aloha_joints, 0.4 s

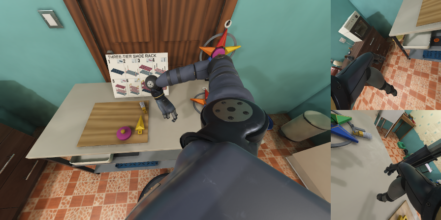R joints 69 68 -92 106 -78 100 42, 333 -361 78, -1 0 -100, -100 7 1, 71, tips 14 3 124, 24 90 126, 6 90 125, -10 40 66, -21 39 60. L joints -26 43 43 144 57 -91 15, 333 382 189, 0 0 -100, -100 0 0, 96, tips 15 12 123, 21 -106 124, 4 -106 125, -13 -107 122, -28 -104 102. Torso joints 681. Base. Head -49 52. Camera 99 -57 625, 40 -46 -79, -76 -65 0
[-0.450, 0.751, 0.755, 2.510, 0.993, -1.585, 0.257, 1.00, 0.015, 0.012, 0.123, 0.021, -0.106, 0.124, 0.004, -0.106, 0.125, -0.013, -0.107, 0.122, -0.028, -0.104, 0.102, 1.210, 1.194, -1.600, 1.843, -1.367, 1.748, 0.733, 0.74, 0.014, 0.003, 0.124, 0.024, 0.090, 0.126, 0.006, 0.090, 0.125, -0.010, 0.040, 0.066, -0.021, 0.039, 0.060, 0.681, 0.000, 0.000, 0.000, -0.861, 0.914]

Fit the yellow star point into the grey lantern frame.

[-0.451, 0.750, 0.756, 2.510, 0.994, -1.585, 0.257, 1.00, 0.015, 0.012, 0.123, 0.021, -0.106, 0.124, 0.004, -0.106, 0.125, -0.013, -0.107, 0.122, -0.028, -0.104, 0.102, 1.240, 0.972, -1.604, 1.803, -1.445, 1.841, 0.643, 0.75, 0.015, 0.003, 0.124, 0.024, 0.090, 0.125, 0.006, 0.089, 0.125, -0.010, 0.040, 0.066, -0.021, 0.039, 0.060, 0.681, 0.000, 0.000, 0.000, -0.861, 0.914]
